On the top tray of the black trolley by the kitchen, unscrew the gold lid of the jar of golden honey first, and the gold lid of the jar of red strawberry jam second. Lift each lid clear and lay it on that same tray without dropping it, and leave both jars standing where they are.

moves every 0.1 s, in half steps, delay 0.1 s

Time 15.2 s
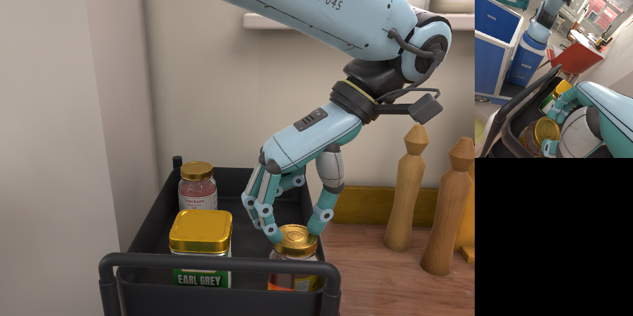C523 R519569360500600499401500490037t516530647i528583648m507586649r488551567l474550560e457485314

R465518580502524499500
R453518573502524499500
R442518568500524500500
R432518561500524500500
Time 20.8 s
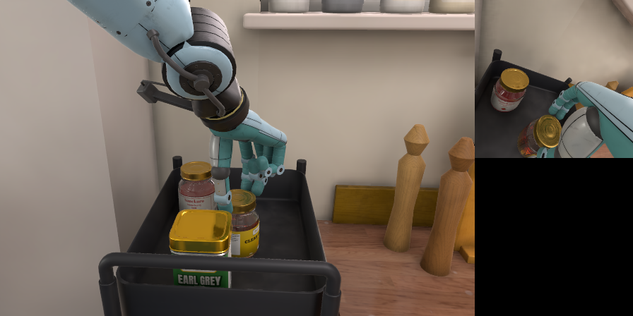C523 R501571385501600500550500586061t518516648i528595649m508596649r488548579l474547571e417454300

Rt500499500i500495500m500491500
Rt500501500i500499500m500501500
Rt501515498i499494499m500496499r500500498l501500498
Rt502530494i499489498m500491497r500500496l501500497
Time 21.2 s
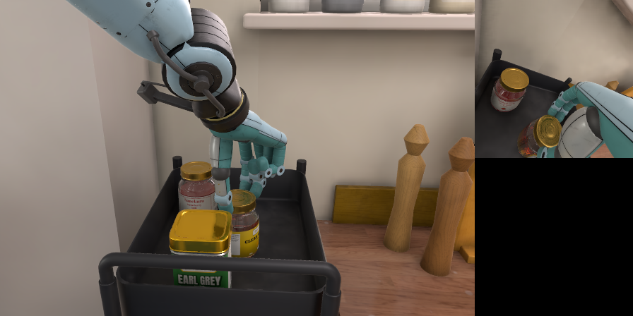C523 R501571385501600500550500586055t518517648i528591649m508590649r488548579l474547571e417454300

Rt503538490i498483497m499484495
Rt503535491r500500496l501500497
R500504500t504536490i498480496m499482494l501501497
R500510500m500482495r500500497l501501497
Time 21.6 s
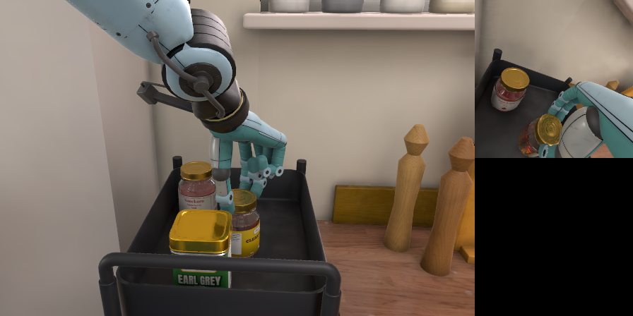C523 R501571385501600500550500586051t517522648i528591649m507590649r488548574l475547568e417454300

R500514500r500501497l500500497
R499518498
Rr500501497l500500497
hold
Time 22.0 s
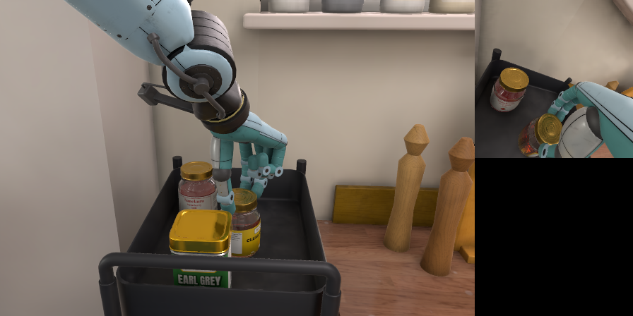C523 R501572385501600500550500586050t518522648i529591649m507590648r489548571l475548564e418455300

Rt503535491r499501497l500501498
hold
R496518498
Rr500502499l500501499
R493524497
R489528495
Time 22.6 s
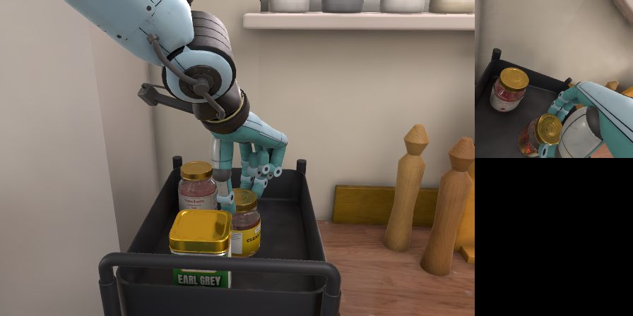C523 R501572385501600500550499586050t518522648i529591649m507590648r488551567l474549561e418455300

R485532496
R483534497
R485530496498494501500
R487526495497486502500
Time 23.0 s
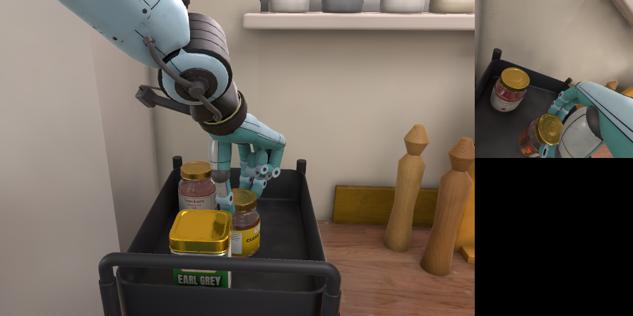C523 R501572385502600501551499586050t517522648i529591649m507590648r488551567l474549560e417455300

R489524495498474504500
R492524496498462504500
R493524497498444504500
R493524497497428502500
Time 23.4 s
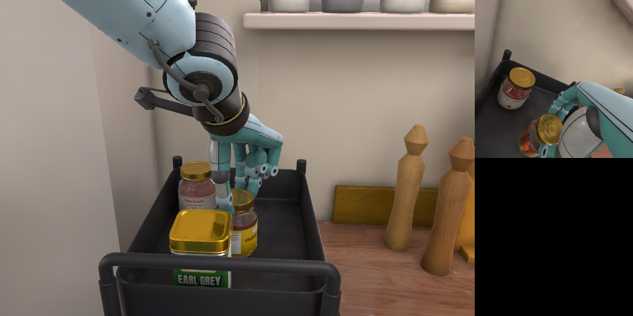C523 R500572385502600501539499592050t518522648i529591649m507590648r488551567l474549560e418456300

R495524496498416501500
R495524496499412503500
R496522498499412503500
R498522497498414504500
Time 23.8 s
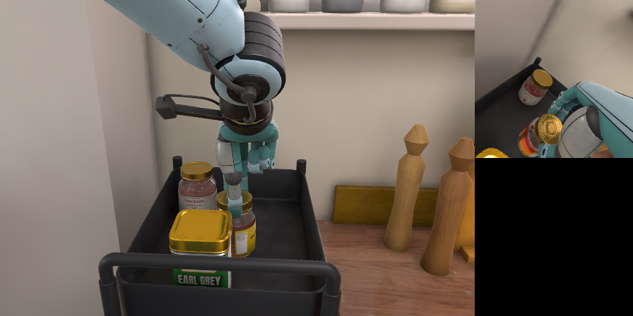C523 R499572385502600501493499600050t519522648i529591649m507589648r488551567l474549560e426461301

R498522497497414502500
R498524497497412502500
R496524498497412502500
R496522498497412502500
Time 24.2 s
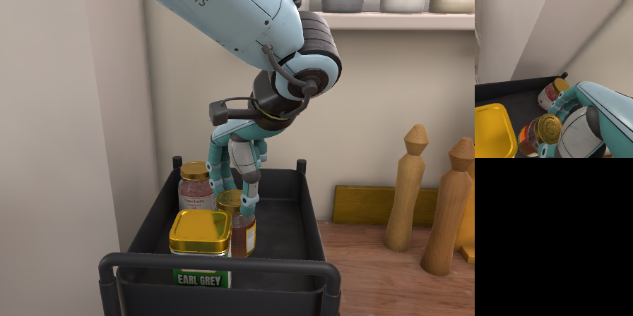C523 R499572385502600501444500583050t519522648i529591649m507589648r488551567l474549560e437469307

R496522498497412502500
R498522497497412502500
R498522497497414502500
R499522498497414502500
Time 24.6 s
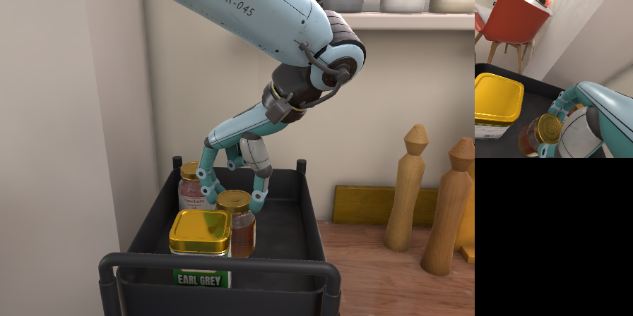C523 R499572385501600502409500542050t519521648i529590649m507589648r488551567l474549560e445478316

R497522499497414499500
R497522499497414499500
R497520499497426499500
R497520499496444501500
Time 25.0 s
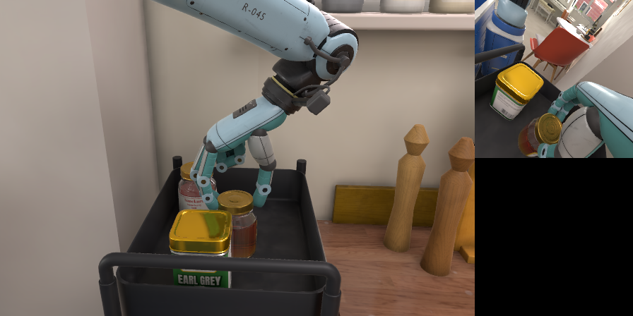C523 R499572385501600502400501491050t519521648i529590649m507589648r488551567l474549560e447486325

R500520500496468501500
R499520498497484499500
hold
R497520499
